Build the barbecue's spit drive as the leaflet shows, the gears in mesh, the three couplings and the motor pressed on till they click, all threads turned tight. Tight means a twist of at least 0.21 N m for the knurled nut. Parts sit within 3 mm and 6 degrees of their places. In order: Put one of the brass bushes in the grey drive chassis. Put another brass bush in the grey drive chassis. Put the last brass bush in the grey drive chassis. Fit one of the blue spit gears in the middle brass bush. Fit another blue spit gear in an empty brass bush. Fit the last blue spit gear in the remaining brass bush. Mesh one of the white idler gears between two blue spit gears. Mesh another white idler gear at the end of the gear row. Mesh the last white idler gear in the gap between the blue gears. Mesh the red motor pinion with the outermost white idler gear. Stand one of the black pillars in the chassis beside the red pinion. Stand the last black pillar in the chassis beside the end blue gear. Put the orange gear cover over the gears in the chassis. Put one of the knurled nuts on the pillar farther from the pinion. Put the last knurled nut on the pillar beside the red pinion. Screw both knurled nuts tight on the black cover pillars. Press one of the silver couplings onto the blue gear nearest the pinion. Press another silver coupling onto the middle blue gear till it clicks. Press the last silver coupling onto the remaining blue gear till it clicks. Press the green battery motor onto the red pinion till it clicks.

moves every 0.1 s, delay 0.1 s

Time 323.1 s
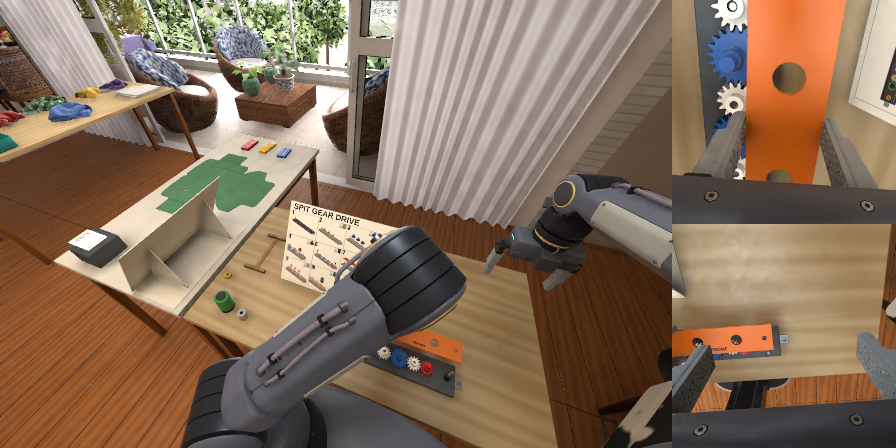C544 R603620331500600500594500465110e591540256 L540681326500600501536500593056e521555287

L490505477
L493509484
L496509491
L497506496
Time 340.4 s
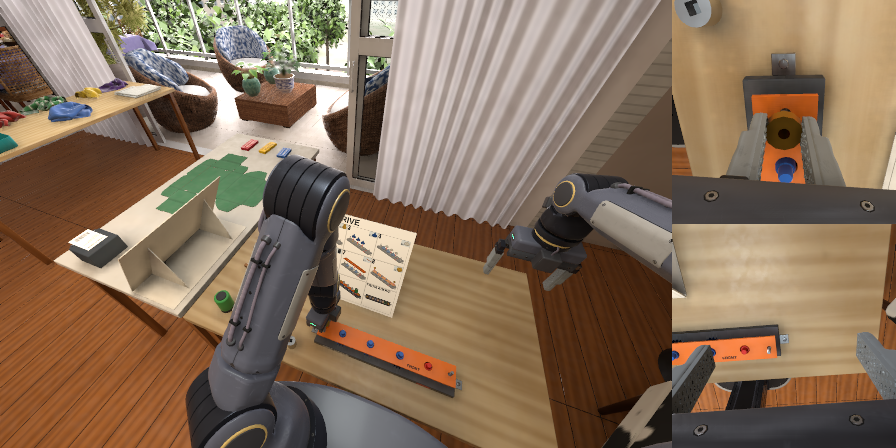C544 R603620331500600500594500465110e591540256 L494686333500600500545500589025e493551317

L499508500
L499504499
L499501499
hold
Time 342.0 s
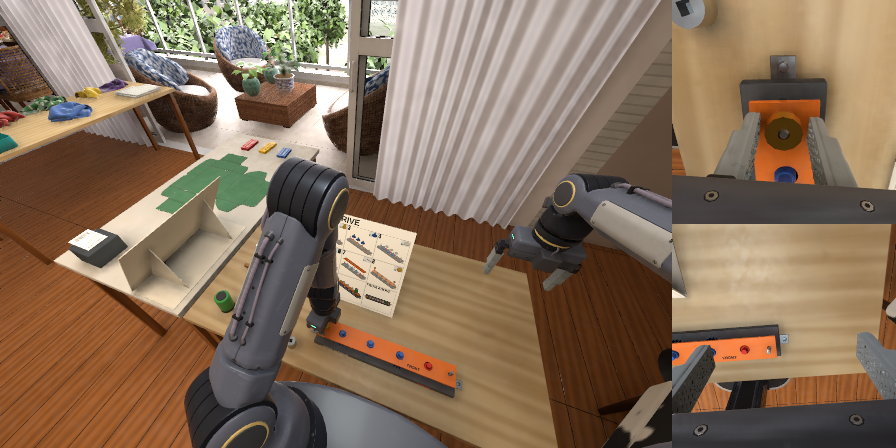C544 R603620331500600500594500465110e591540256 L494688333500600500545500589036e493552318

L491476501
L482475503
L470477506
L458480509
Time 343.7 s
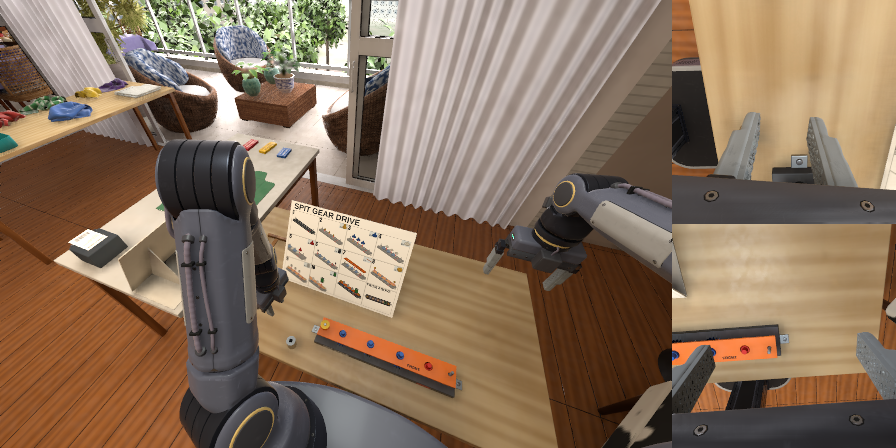C544 R603620331500600500594500465110e591540257 L458675342500600500545500589036e464543316

B523521500
B532530500
B539536499
L499500500 B544540499
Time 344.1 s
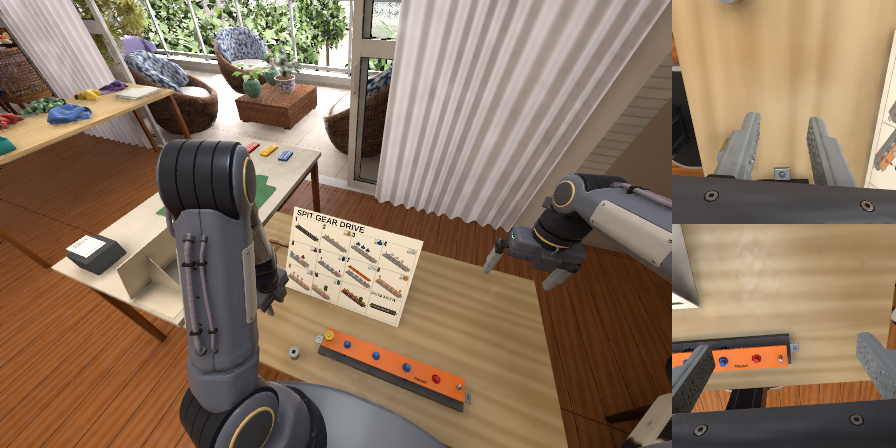C544 R603620331500600500594500465110e590540260 L458675342500600500545500589036e463543319

B548543499
B549545500
B549545500
B545541500
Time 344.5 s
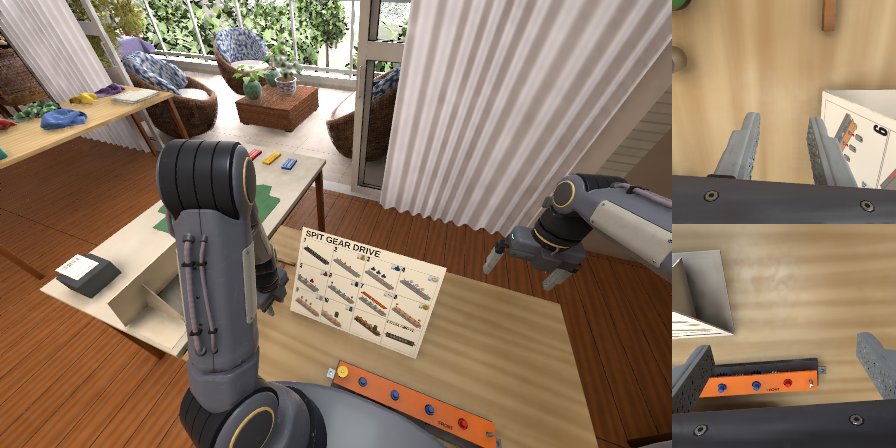C545 R603620331500600500594500465110e590540259 L458675342500600500545500589036e463543318

B542538499
B534531499
B526524500
B516515500
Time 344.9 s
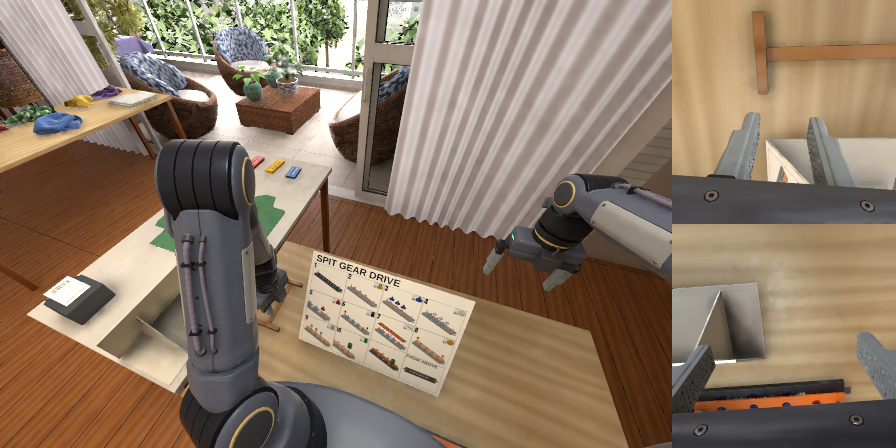C545 R603620330500600500594500465110e591540256 L458675341500600500545500589036e464543316

B507507500
hold
hold
hold
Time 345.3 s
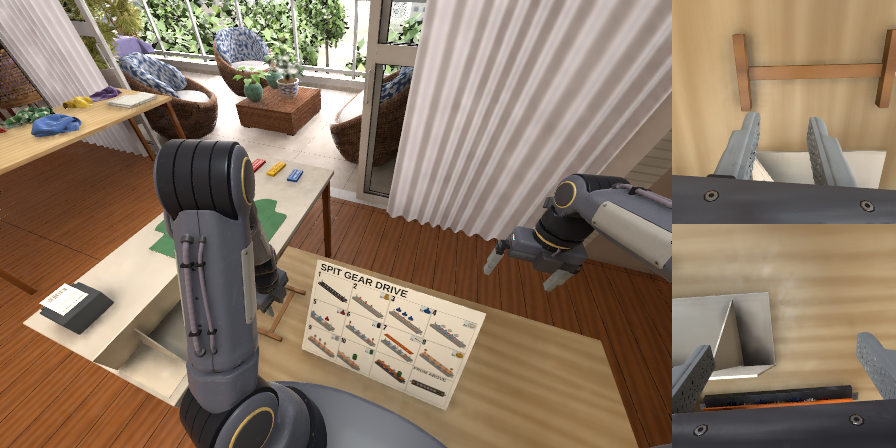C544 R603620330500600500594500465110e591540256 L458675341500600500545500589036e464543315

hold
hold
hold
hold
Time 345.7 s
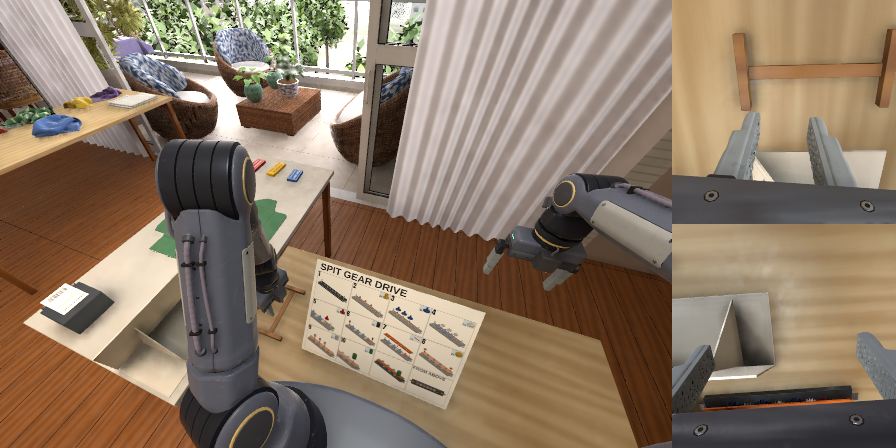C544 R603620331500600500594500465110e591540256 L458675342500600500545500589036e464543315

L501500506500504499512
L502502514499509499500
L503503524499514498500
L506504530499518498500
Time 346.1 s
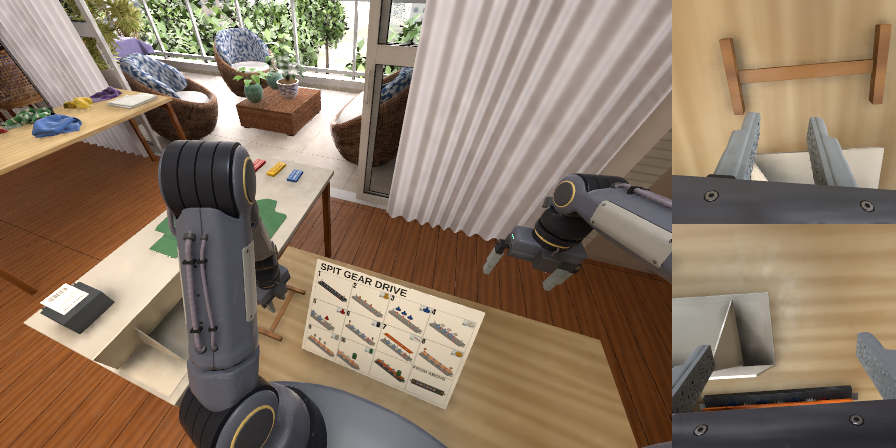C544 R603620331500600500594500465110e591540256 L459676347502600499555500583048e463545318

L509506536498523497500
L513507540497526497500
L517508541497527497500
L520508538497526498500
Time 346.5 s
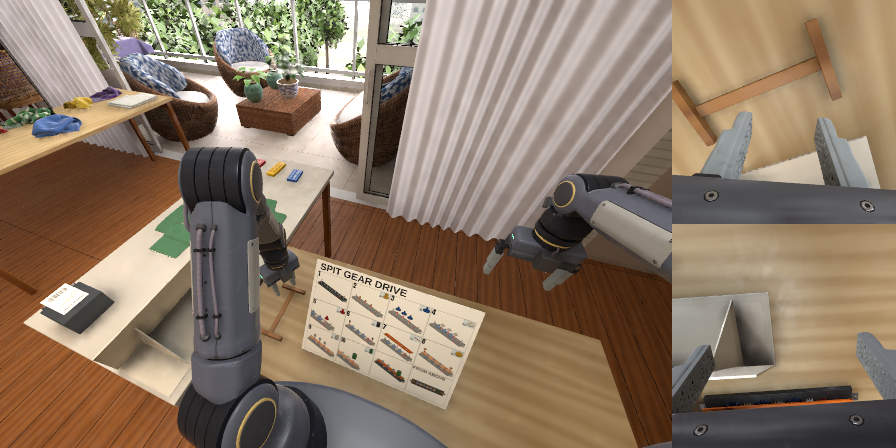C544 R603620331500600500594500465110e591540256 L464679363504600494581500559048e463553328

L524509536497526498500
L528509534497527498500
L530509531497527498500
L533510529497527499500
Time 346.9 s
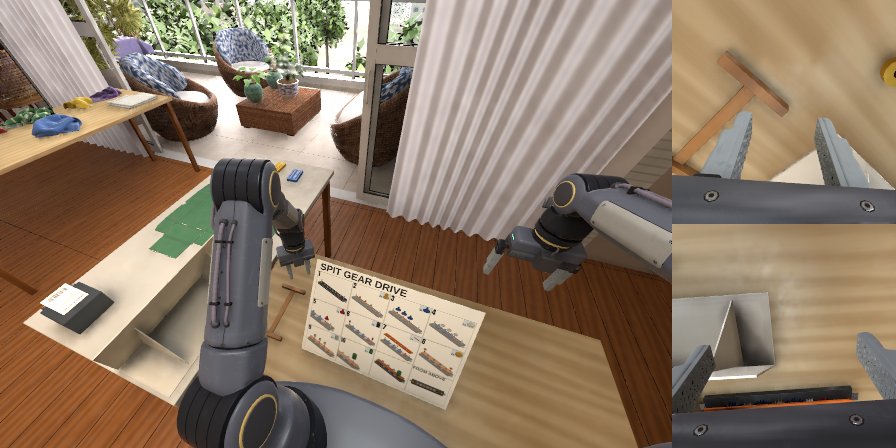C544 R603620331500600500594500465110e591540256 L475683378503599487597500523048e468563337

L534511524497526499500
L536512521497526499500
L532512517497523500500
L527512512497519501500
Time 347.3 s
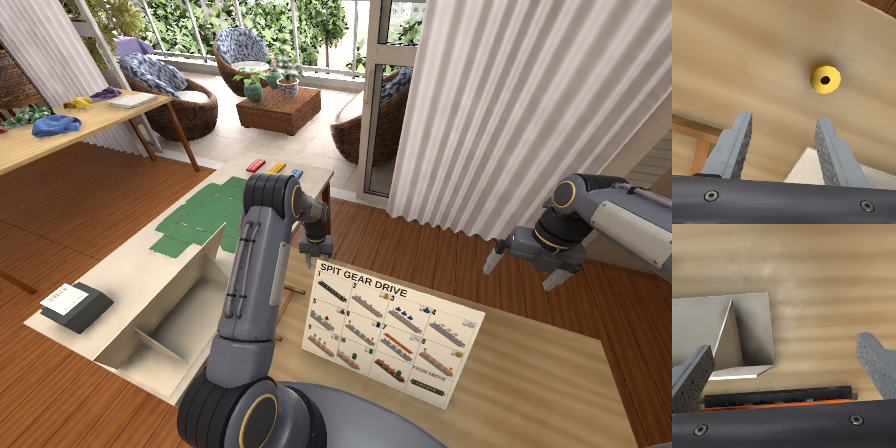C544 R603620331500600500594500465110e591540256 L489688387498598482599500487048e476576344

L519511507498514500500
L512510504499510500500
L504506502500505500500
hold
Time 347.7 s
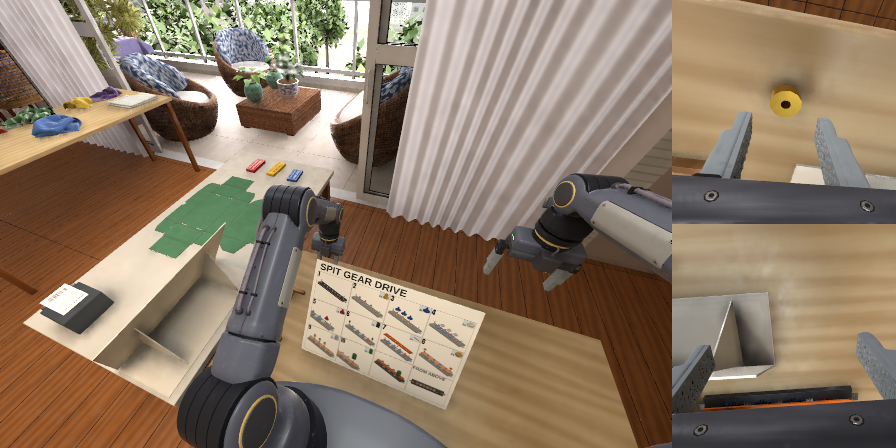C544 R603620331500600500594500465110e591540256 L495693390494598480596500472048e480583346

hold
hold
L500505499
L499512499
L499516499
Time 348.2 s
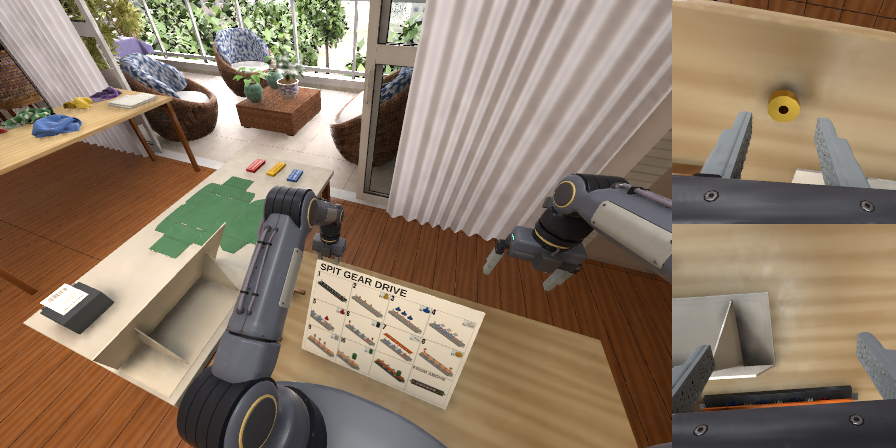C544 R603620331500600500594500465110e591540256 L495695390494598480596500472048e480584347

L499515499
L500512499
L500507499
L500503499
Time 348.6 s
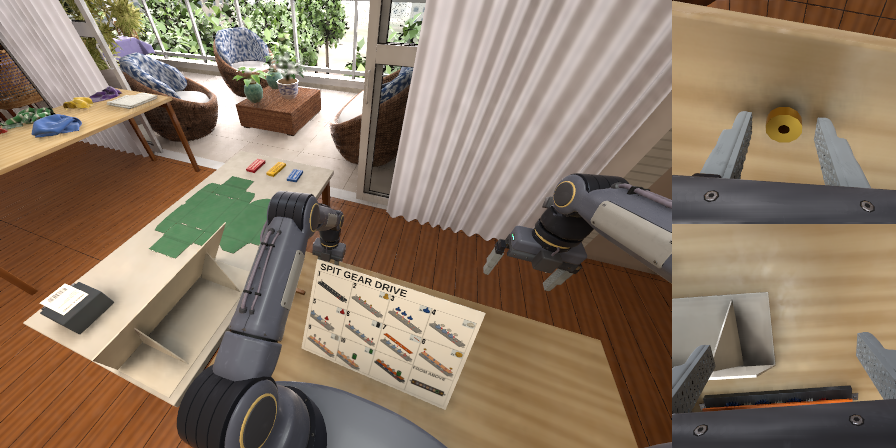C544 R603620331500600500594500465110e591540256 L495700390494598480596500472048e481588348

hold
hold
L500499500500501500460
L500499500500501500460
